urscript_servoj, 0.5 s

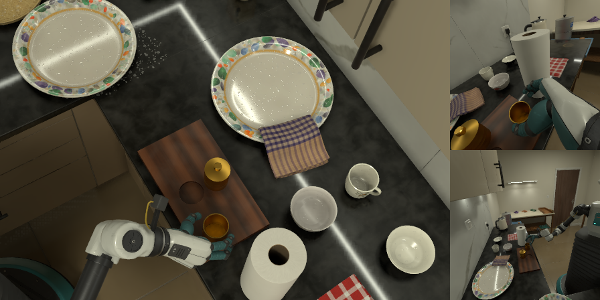R joints -7 32 109 -19 -72 128, 450 -484 107, 74 -8 -66, -12 -99 -1, 71, tips 15 4 124, 23 90 126, 6 90 125, -10 41 66, -21 39 59. Torso joints 426. Camera 74 -640 1404, 39 16 -91, 51 -86 6
servoj([-0.1154, 0.5604, 1.8985, -0.3389, -1.2560, 2.2408])
rq_move(67)
set_thumb([0.015, 0.004, 0.124])
set_index([0.023, 0.090, 0.126])
set_middle([0.006, 0.090, 0.125])
set_ring([-0.010, 0.041, 0.066])
set_little([-0.021, 0.039, 0.059])
set_torso([0.426])

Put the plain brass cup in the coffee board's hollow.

servoj([-0.0757, 0.4868, 1.7699, -0.4045, -1.1540, 2.2397])
rq_move(68)
set_middle([0.006, 0.089, 0.125])
